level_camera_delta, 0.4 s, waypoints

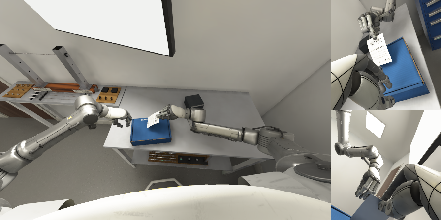R -35 572 378, -85 52 4, -52 -86 2, 0, tips 17 44 134, 18 56 135, 7 48 70, -11 45 62. L -242 599 339, -3 100 -1, -93 -3 -36, 16, tips 16 -34 134, 24 -66 135, 6 -67 135, -11 -68 131. Base. Head -6 53. Camera 1534, 0 80 60, 100 0 0

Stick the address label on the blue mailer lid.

R474537487500483498500t501505499i501494498m500500500r500499501 L500500500500499500501t500500500i500500500m500500500 B500500500 E497500
